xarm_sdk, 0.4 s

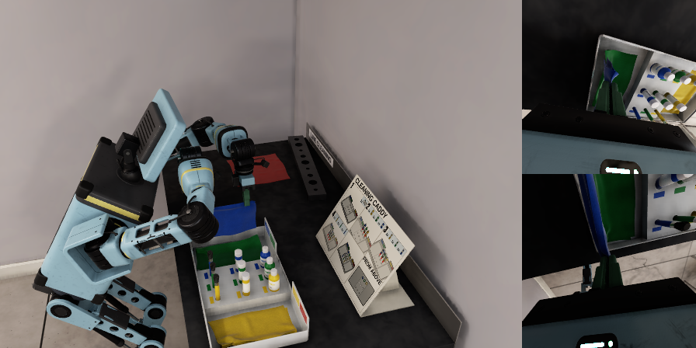R 350 -30 195, 1 -11 -99, 21 -97 11, 3. L 528 7 194, 2 -12 -99, 20 -97 12, 2. Base. Camera 499 -1454 1216, 5 85 -53, 100 -7 -2
right.set_servo_cartesian([350.0, -29.7, 194.9, 173.6, 0.6, 12.0])
right.set_gripper_position(21)
left.set_servo_cartesian([528.3, 7.2, 193.9, 173.2, 0.1, 11.5])
left.set_gripper_position(18)
base.move(0.0, 0.0, 0.0)

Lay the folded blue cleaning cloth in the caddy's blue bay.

right.set_servo_cartesian([349.7, -29.6, 195.0, 173.5, 0.6, 12.0])
right.set_gripper_position(25)
left.set_servo_cartesian([528.4, 7.2, 194.0, 173.2, 0.1, 11.5])
left.set_gripper_position(24)
base.move(13.9, -45.8, 0.1)
